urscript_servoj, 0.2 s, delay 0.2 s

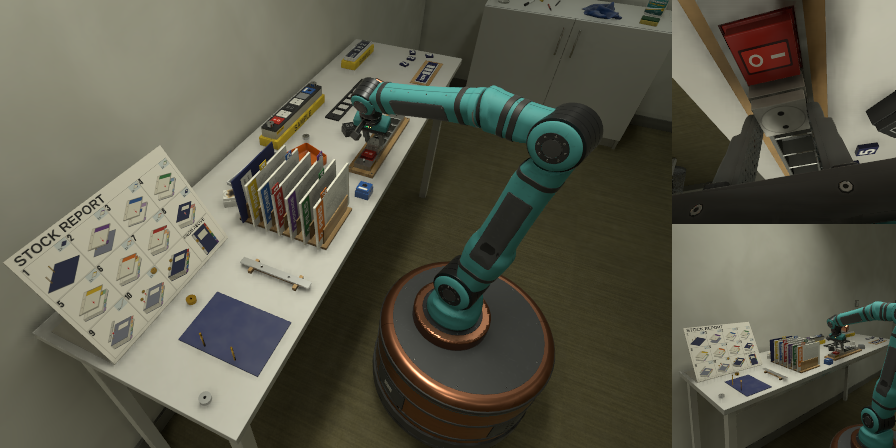R joints 26 -15 121 -25 67 79, 441 -281 63, -4 -41 -91, 99 -11 0, 40. Camera 184 938 873, 22 -68 -70, -95 -31 1
servoj([0.4541, -0.2571, 2.1094, -0.4326, 1.1712, 1.3712])
rq_move(163)

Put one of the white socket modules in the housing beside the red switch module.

servoj([0.4546, -0.2510, 2.1369, -0.4374, 1.1410, 1.3845])
rq_move(185)
